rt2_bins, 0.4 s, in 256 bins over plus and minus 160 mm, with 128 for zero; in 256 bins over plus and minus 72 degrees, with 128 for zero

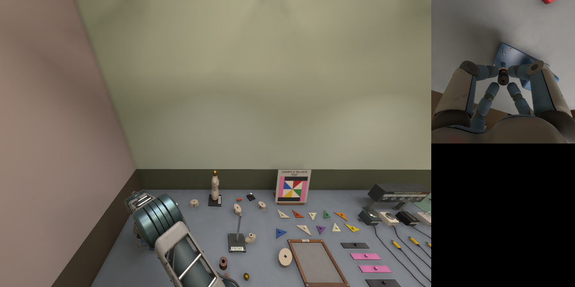R 367 545 96, 0 0 -100, -21 -98 0, 30, tips 0 -24 157, 24 0 157, 0 25 157, -24 0 157. Base. Camera 29 175 869, 85 11 -51, 13 -99 0

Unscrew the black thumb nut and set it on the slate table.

0 128 128 128 128 128 107 225 128 132 128 125 128 128 128 124 128 132 128 128 128 128 128
